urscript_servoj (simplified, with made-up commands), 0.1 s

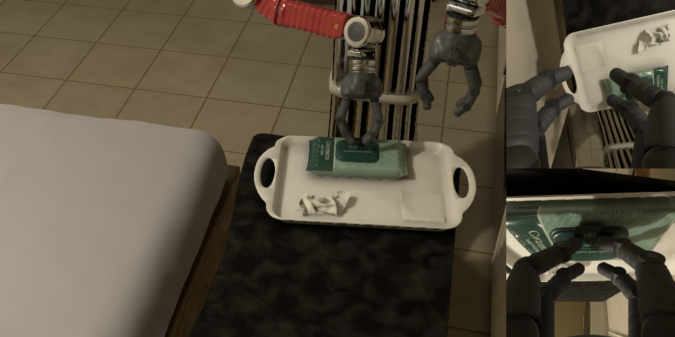R joints 31 13 -66 95 7 -79 -31, 480 10 68, 50 7 -86, -14 99 0, 15, tips 18 -16 146, 18 15 145, -18 16 146, -18 -16 147. L joints 47 13 -24 87 30 -114 112, 596 181 271, 17 -5 -98, -9 -100 3, 42, tips 18 29 146, 18 -29 147, -18 -29 147, -18 29 147. Torso joints 526. Camera 1809 151 1114, -73 -22 -65, -25 97 -4
right: servoj([0.5449, 0.2343, -1.1521, 1.6557, 0.1238, -1.3768, -0.5453])
right: rq_move(225)
right: set_thumb([0.018, -0.016, 0.146])
right: set_index([0.018, 0.015, 0.145])
right: set_middle([-0.018, 0.016, 0.146])
right: set_ring([-0.018, -0.016, 0.147])
left: servoj([0.8277, 0.2318, -0.4256, 1.5122, 0.5188, -1.9819, 1.9484])
left: rq_move(171)
left: set_thumb([0.018, 0.029, 0.146])
left: set_index([0.018, -0.029, 0.147])
left: set_middle([-0.018, -0.029, 0.147])
left: set_ring([-0.018, 0.029, 0.147])
set_torso([0.526])

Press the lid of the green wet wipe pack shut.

right: servoj([0.5352, 0.2310, -1.1600, 1.6140, 0.1213, -1.3399, -0.5433])
right: rq_move(240)
right: set_thumb([0.018, -0.011, 0.145])
right: set_index([0.018, 0.007, 0.143])
right: set_middle([-0.018, 0.007, 0.143])
right: set_ring([-0.018, -0.006, 0.143])
left: servoj([0.8328, 0.2306, -0.4256, 1.5026, 0.5194, -1.9798, 1.9455])
left: set_thumb([0.018, 0.029, 0.147])
left: set_ring([-0.018, 0.030, 0.147])
set_torso([0.525])
